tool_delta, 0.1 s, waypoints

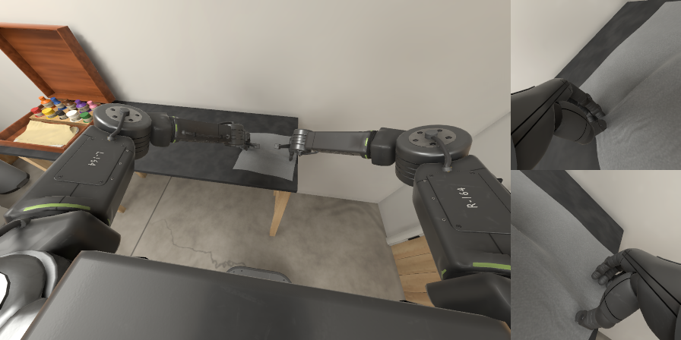R 156 572 485, 0 100 0, 17 0 98, 48, tips 13 9 104, 18 70 105, 4 70 105, -11 71 103, -23 72 91. L -42 573 516, 1 100 3, -17 3 -98, 0, tips 14 -37 102, 18 -48 105, 3 -47 104, -11 -42 102, -23 -44 92. Base. Head 8 55. Camera 1425, 0 82 57, 100 0 0

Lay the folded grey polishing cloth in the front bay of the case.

R500500506500500500499t500500500i500500500m500500500r500500500l500500500 L499501503498500500500t501482491i498514494m500505498r500500500l500499500 B500499500 E498497
